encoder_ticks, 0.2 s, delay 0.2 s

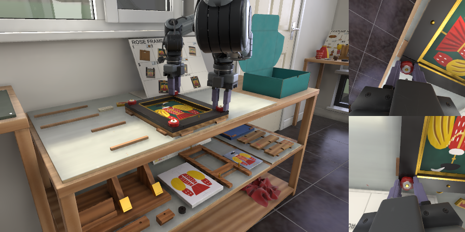R joints 13 40 -49 97 -68 -51 -51, 305 -224 55, 0 0 -100, 24 97 0, 32. L joints -4 6 -89 91 42 -83 123, 67 -83 56, 0 0 -100, 97 -25 0, 32. Torso joints 626. Base. Camera -69 712 326, 35 -87 -36, -93 -37 -1
2191,2505,1488,3152,1277,1463,1465,32,1999,2121,1030,3088,2528,1100,3449,32,626,0,0,2048

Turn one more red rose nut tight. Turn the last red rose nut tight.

2096,2444,1639,3148,1249,1392,1946,22,2031,2152,1040,3116,2265,1087,3134,22,626,0,0,2048
